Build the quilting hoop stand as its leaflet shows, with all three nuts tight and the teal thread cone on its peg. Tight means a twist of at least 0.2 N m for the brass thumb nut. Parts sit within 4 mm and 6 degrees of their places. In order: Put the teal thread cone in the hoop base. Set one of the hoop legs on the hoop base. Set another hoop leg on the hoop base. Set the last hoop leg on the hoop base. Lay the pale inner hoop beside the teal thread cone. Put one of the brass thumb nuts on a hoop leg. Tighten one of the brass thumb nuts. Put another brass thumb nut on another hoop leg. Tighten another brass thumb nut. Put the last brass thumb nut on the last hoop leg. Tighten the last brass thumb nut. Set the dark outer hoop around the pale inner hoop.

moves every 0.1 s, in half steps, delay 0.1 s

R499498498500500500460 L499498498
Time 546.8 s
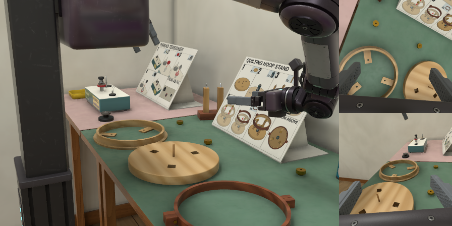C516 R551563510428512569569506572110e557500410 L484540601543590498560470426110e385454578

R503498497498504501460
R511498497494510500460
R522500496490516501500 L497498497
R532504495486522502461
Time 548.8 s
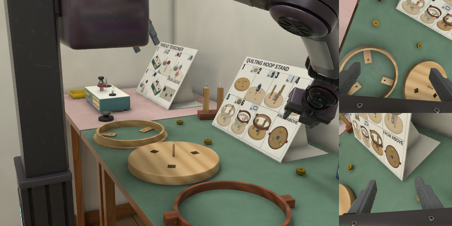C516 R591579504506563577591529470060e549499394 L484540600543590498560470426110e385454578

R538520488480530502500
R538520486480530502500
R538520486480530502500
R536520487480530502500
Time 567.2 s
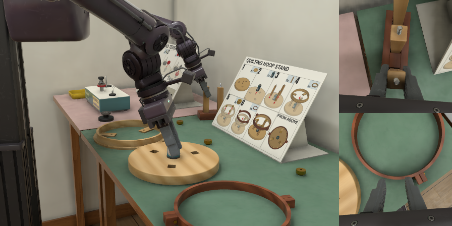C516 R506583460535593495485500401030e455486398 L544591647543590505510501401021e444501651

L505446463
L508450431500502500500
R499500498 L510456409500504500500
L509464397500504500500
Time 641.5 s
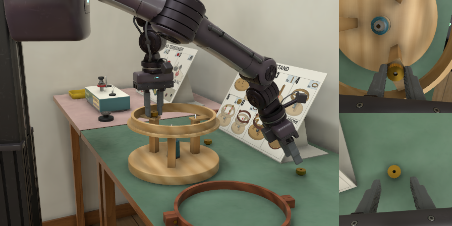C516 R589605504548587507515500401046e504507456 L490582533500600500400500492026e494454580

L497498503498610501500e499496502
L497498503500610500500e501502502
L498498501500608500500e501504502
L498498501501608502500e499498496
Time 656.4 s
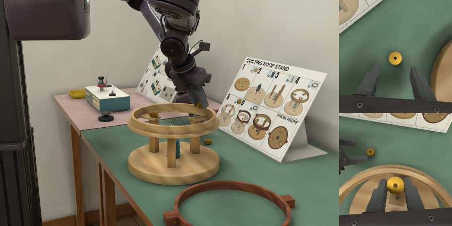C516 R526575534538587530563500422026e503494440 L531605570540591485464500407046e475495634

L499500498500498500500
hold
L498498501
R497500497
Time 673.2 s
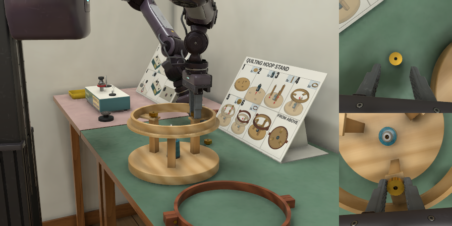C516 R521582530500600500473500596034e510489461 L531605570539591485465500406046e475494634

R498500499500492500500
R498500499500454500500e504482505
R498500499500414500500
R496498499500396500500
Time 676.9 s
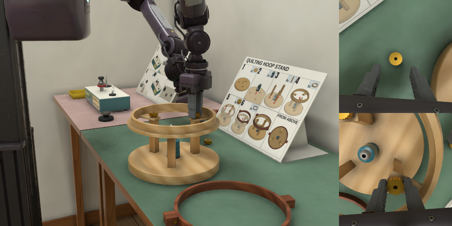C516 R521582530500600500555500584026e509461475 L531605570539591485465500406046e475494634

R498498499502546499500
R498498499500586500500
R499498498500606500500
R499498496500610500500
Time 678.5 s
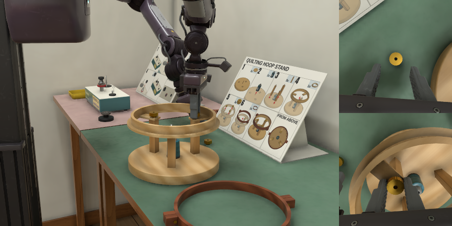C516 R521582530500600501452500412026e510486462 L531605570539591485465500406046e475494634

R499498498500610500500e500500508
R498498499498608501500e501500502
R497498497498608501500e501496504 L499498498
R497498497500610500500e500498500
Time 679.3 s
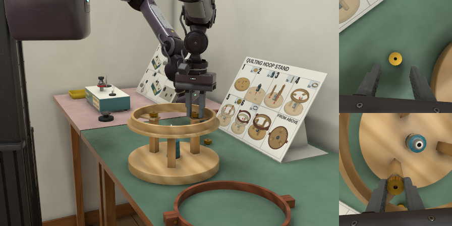C516 R521582530500600500424500565026e510486462 L531605570539591485465500406046e475494634

R499498498500608500500
R498498499500600500500e498518499
R497498497500564500500
hold
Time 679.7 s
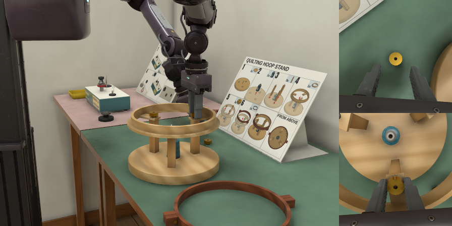C516 R521582530500600500472500596026e510489461 L531605570539591485465500406046e475494634

hold
hold
R498498499500500500510
R498498499500500500508
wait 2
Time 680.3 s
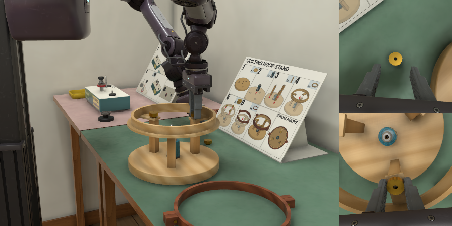C516 R521582530500600500473500596032e510489461 L531605570539591485465500406046e475494634

hold
hold
R499498496500476500500
R499498496500430500500
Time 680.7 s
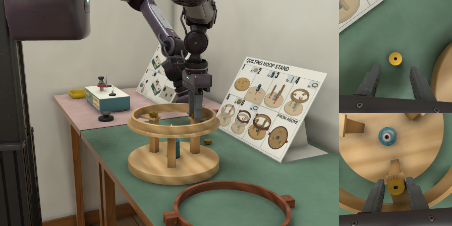C516 R521582530500600500470500596034e510488461 L531605570539591485465500406046e475494634

R498498499500400500500e504476513
R498498501499394498500
R498498499500392500500
R498500499500390500500e503470511
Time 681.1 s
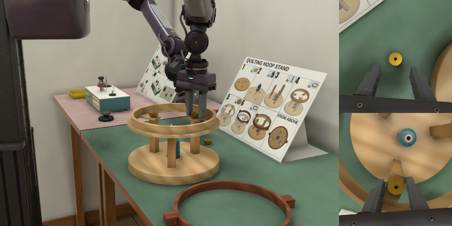C516 R521582530500600500409500542034e511483463 L531605570539591485465500406046e475494633

R498498499502390499500
R498496499500392500500
R498496499500392500500e501466518
R497500497500392500500
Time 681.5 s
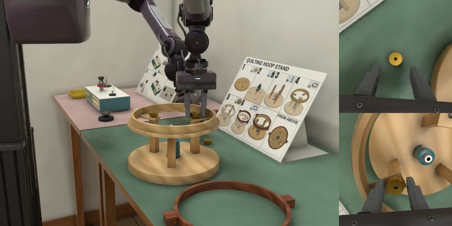C516 R521582530500600500408500460034e511476466 L531605570539591485465500406046e475494634

R499500498500392500500
R499500498500392500500e498472521
R498498499502392499500
R498498499502392499500
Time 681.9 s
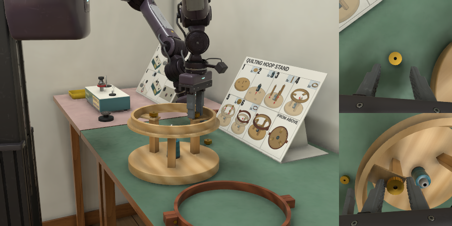C516 R521582530500600500468500405034e511469470 L531605570539591485465500406046e475494634

R497498497500392500500e495466525
R497498497500392500500
R498498499502392499500e497490511
R498498499502392499500e501506498
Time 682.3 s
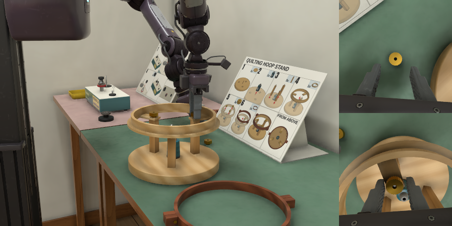C516 R521582530500600500539500408034e510463474 L531605570539591485465500406046e475494634

R499498496500392500500e501504498
R499500498500390500500e501502502
R498500499500390500500e501504502
R498498499500392500500e500498500
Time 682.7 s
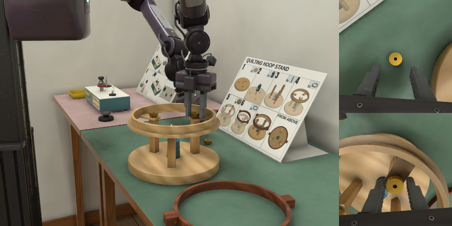C516 R521582530500600500595500468034e510464474 L531605570539591485465500406046e475494634

R498498499500392500500e499498504
R498498499500392500500e501502502
R499498498502392499500e501508498
R499500496502392499500e499498504
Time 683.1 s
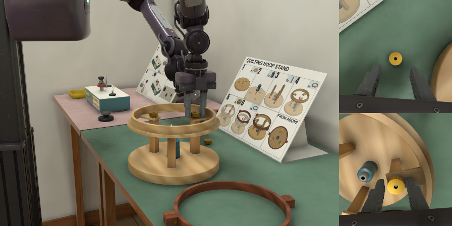C516 R521582530500600500588500548034e510464473 L531605570539591485465500406046e475494634

R497500497500416500500
R498498499500460500500
hold
hold
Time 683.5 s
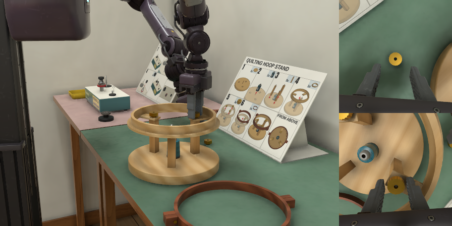C516 R521582530500600500555500584034e509462475 L531605570539591485465500406046e475494634

R499498498500500500484
hold
hold
hold
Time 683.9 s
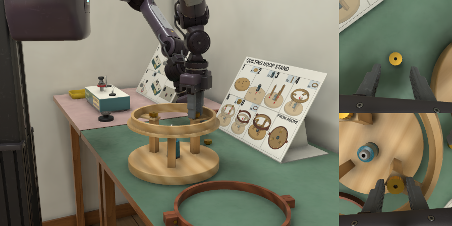C516 R521582530500600500554500584026e509462475 L531605570539591485465500406046e475494634

hold
hold
R497498497500526500500
R497498497500570500500
R497500497500600500500
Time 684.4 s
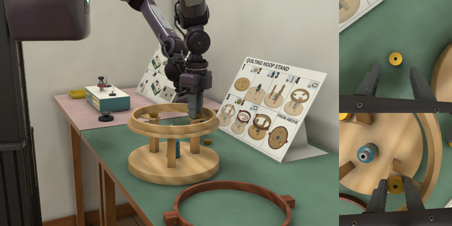C516 R521582530500600500567500574026e510464473 L531605570539591485465500406046e475494634

R497500497500608500500
R497498497500608500500
R498498499500608500500
R498498499500608500500
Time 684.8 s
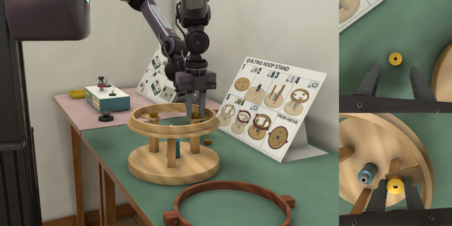C516 R521582530500600500600500502026e511472468 L531605570539591485465500406046e475494634

R499498498500608500500
R499498498500610500500
R499498498500610500500
R499498498499608498500e500528494
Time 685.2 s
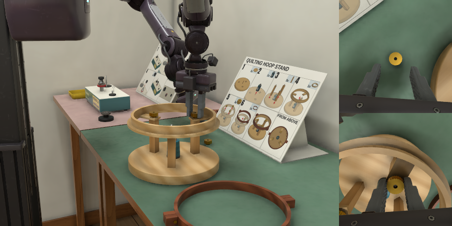C516 R521582530499600500568500427026e511479464 L531605570539591485465500406046e475494634

R499498498499608498500
R497498497500608500500
R497498497500608500500
R499498496500610500500e498520499
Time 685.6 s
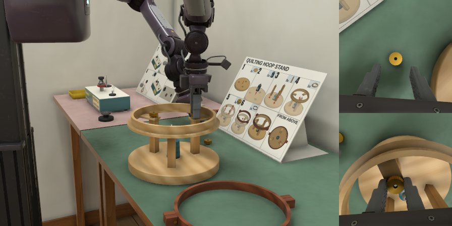C516 R521582530500600500482500402026e511486462 L531605570539591485465500406046e475495634

R499498496500608500500e500502506
R497498497500608500500e500502508
R497498497498610501500e501496504
R497498497500610500500e501500502
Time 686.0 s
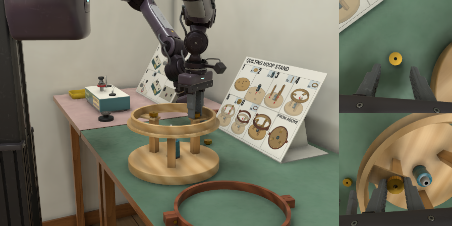C516 R521582530500600500421500439026e510486462 L531605570539591485465500406046e475494634

R497498497500608500500e501496502
R497498497500608500500
R497498497500608500500e500502508
R499498496500610500500e501498504
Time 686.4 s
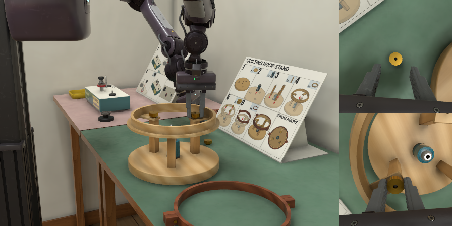C516 R521582530500600500402500518026e510486462 L531605570539591485465500406046e475494634

R499498498501610502500e501498504
R498498499500610500500e499508504
R498498499500608500500
R497498497500584500500
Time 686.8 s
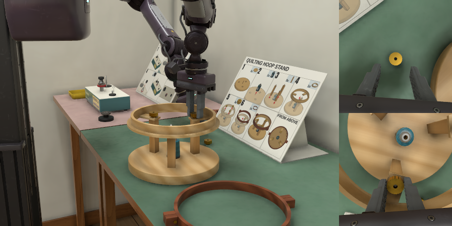C516 R521582530500600500447500585026e510488461 L531605570539591485465500406046e475494633

R497498497500540500500e500506500
hold
hold
hold
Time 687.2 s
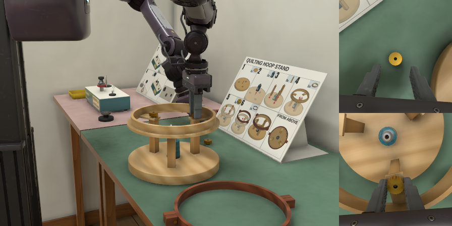C516 R521582530500600500473500596026e510489461 L531605570539591485465500406046e475494634

R497498497500500500510
R497498497500500500508
hold
hold
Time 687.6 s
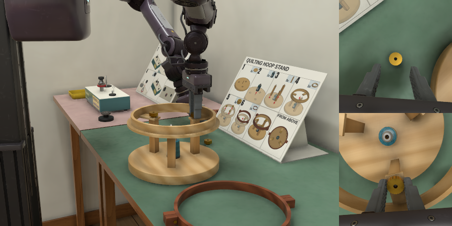C516 R521582530500600500473500596034e510489461 L531605570539591485465500406046e475494634

hold
hold
R499500498500476500500
R499500498500432500500
R498498499500400500500e504476513
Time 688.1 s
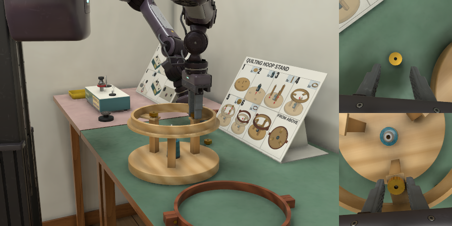C516 R521582529500600500459500591034e510488461 L531605570539591485465500406046e475495634

R498498499500392500500
R498498499500392500500
R498498499500392500500e505472515
R498498499502392499500
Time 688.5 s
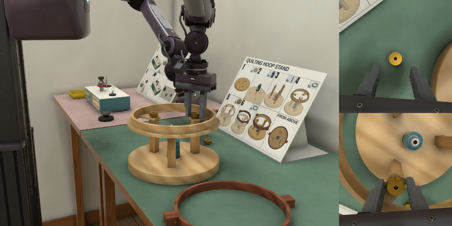C516 R521582530500600500402500522034e511481464 L531605570539591485465500406046e475495634

R498498499502392499500e502468512
R499496498500392500500
R498498499500390500500
R498500499500392500500
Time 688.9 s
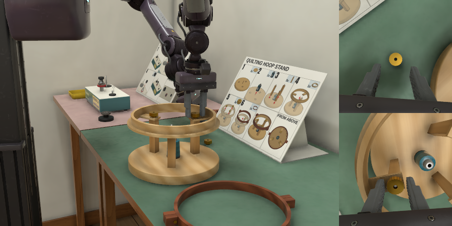C516 R521582530500600500418500442034e511475467 L531605570539591485465500406046e475494634

R498498499500392500500e498466521
R498498499502392499500
R499498498502390499500
R497498497500390500500e495468525
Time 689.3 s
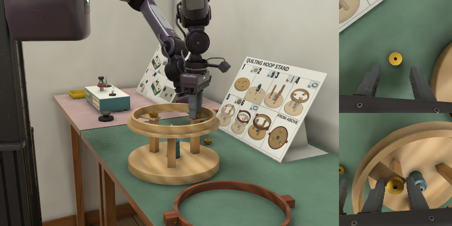C516 R521582530500600500478500402034e510468471 L531605570539591485465500406046e475494634

R497498497500392500500
R499498498502392499500e498488513
R499498498502392499500e501502502
R499500496500392500500e501506498
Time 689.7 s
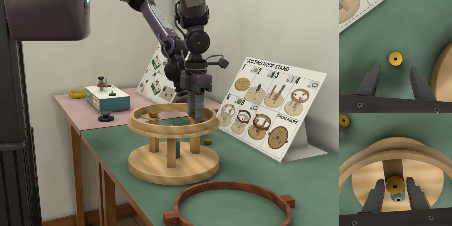C516 R521582530500600500566500425034e510463474 L531605570539591485465500406046e475494634

R497500497500392500500e501504502
R498498499502392499500e501504502
R498498499502392499500e501502502
R498498499500392500500e501502502
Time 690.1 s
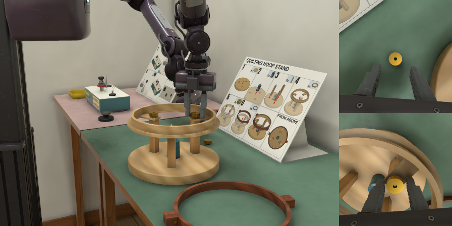C516 R521582530500600500600500498034e510463473 L531605570539591485465500406046e475494634

R498498499500390500500e501504502
R498500499500390500500e501502502
R499500498500392500500e499496504
R499498498500416500500
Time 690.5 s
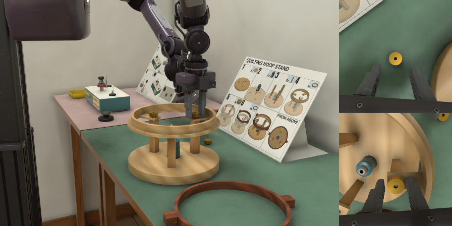C516 R521582530500600500576500565034e510463474 L531605570539591485465500406046e475494634

R497498497500460500500
hold
hold
R499498498502502499478
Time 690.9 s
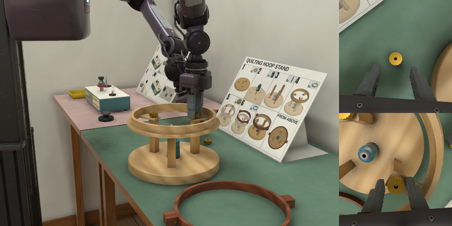C516 R521582530500600500554500584034e509462475 L531605570539591485465500406046e475494634

hold
R498498499500500500500
hold
hold
